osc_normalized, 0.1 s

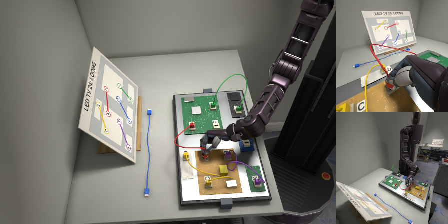R 504 -315 100, 65 -14 -74, -22 -98 0, 0, tips 13 34 105, 14 43 105, 4 50 106, -8 36 47, -18 35 43. Base. Camera 1019 -71 1040, -50 -38 -78, -55 83 -6

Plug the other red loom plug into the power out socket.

[0.000, 0.000, 0.000, -0.004, 0.003, -0.057, 1.00, 0.000, 0.000, 0.000, 0.000, 0.000, 0.000, 0.001, -0.006, -0.002, 0.000, 0.000, 0.000, 0.000, 0.000, 0.000, 0.000, 0.000, 0.000]
